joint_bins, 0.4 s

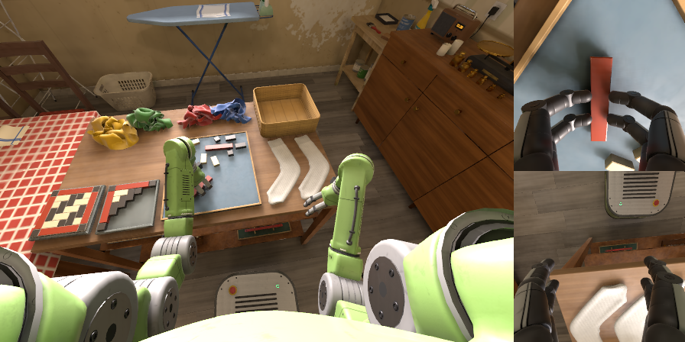R joints 17 -39 64 90 65 -154 -43, 359 -285 71, 0 0 -100, 0 100 0, 126, tips 18 -74 147, 18 74 147, -18 74 147, -18 -74 147. L joints 2 5 24 81 124 142 -9, 508 210 18, 0 0 -100, 66 75 0, 21, tips 18 19 130, 18 -18 130, -18 -18 131, -18 19 131. Torso joints 688. Base. Camera 102 -6 742, 55 -4 -84, -8 -100 0

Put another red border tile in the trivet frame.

128 128 128 128 128 128 128 255 128 128 128 128 128 128 128 128 128 128 128 128 130 122 145 127 111 149 107 11 128 127 128 128 130 127 128 130 127 128 127 127 128 128 128 128
